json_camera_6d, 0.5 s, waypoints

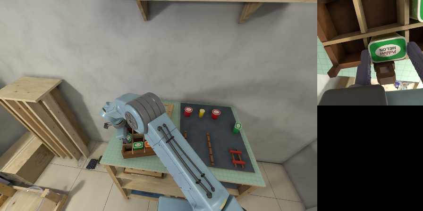R -182 162 791, 25 69 68, 13 67 -73, 52. Camera 739, 0 -73 -68
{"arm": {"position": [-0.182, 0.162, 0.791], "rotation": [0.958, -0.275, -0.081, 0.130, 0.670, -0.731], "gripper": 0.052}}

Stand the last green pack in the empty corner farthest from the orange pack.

{"arm": {"position": [-0.182, 0.161, 0.791], "rotation": [0.959, -0.272, -0.084, 0.126, 0.671, -0.731], "gripper": 0.067}}
